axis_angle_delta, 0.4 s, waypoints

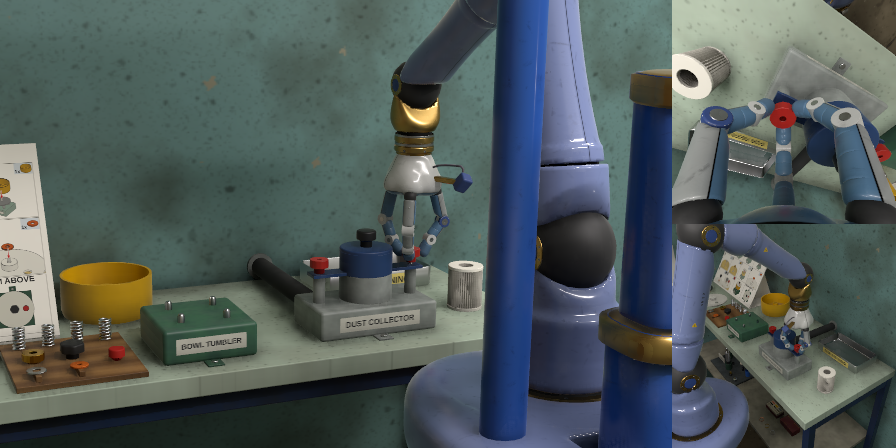R 438 33 114, 1 0 -100, 1 100 0, 22, tips 0 -20 146, 15 10 145, -17 9 146. Base. Camera -1069 747 521, 91 -36 -22, -36 -93 1

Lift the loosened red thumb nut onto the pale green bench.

position: 0.0 0.0 0.4; rotation: 0.00 0.00 1.00 28.9; gripper: 0.7; thumb: 0.0 1.0 -0.4; index: -1.0 -0.8 -0.6; middle: 1.4 -0.7 -0.7
base: 0.0 0.0 0.0
